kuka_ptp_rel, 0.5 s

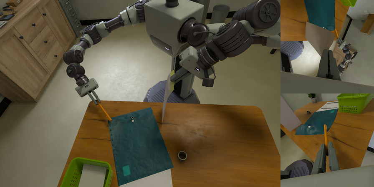R joints 77 28 -76 74 -47 31 -127, 606 36 807, 0 89 -45, 100 0 0, 9. L joints 40 112 -1 134 -55 39 21, 359 308 1021, 48 -47 -74, 53 -52 67, 2. Torso joints 522. Camera 640 561 1450, -30 -53 -79, -78 61 -12

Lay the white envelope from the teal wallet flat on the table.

R: PTP_REL {A1 0.00, A2 -0.01, A3 -0.02, A4 -0.09, A5 0.00, A6 0.07, A7 -0.04}
R: GRIP(0.3)
L: PTP_REL {A1 21.29, A2 3.28, A3 -23.19, A4 2.50, A5 -6.06, A6 2.92, A7 -11.08}
L: GRIP(0.0)
